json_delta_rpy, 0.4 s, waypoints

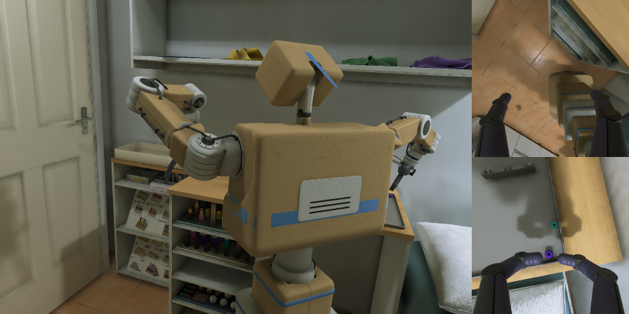R 289 -724 42, 29 19 -94, 55 -83 0, 21, tips 0 -19 130, 0 19 130. L 409 216 137, 0 0 -100, 0 -100 0, 126, tips 0 75 146, 0 -74 147. Base. Camera -692 529 521, 88 -41 -25, -41 -91 5

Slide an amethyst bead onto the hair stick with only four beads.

{"right": {"position": {"x": -5.0, "y": 5.6, "z": -36.0}, "rotation": {"roll": -0.3, "pitch": 0.0, "yaw": 0.5}, "thumb": {"thumb_x": 0.0, "thumb_y": -0.2, "thumb_z": 0.1}, "index": {"index_x": 0.0, "index_y": 0.3, "index_z": 0.1}}, "left": {"position": {"x": 0.1, "y": 0.6, "z": -0.1}}, "base": {"forward": -0.1, "left": 0.0, "turn_left": 0.0}}
